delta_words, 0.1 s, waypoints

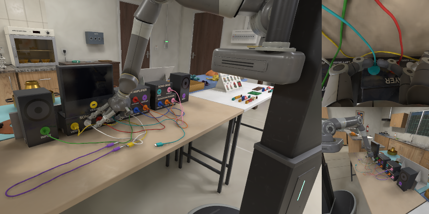R -249 401 922, -39 89 24, -69 -10 -72, 8, tips 0 -17 157, 30 124 157, 0 14 159, -30 125 157. Base. Camera 437, 1 32 95, 100 -4 0

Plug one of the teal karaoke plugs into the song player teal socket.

R left 7 up 4 away 10 tipaway 0 open 2t500500501i500501499m500501501r500500500 B500500500
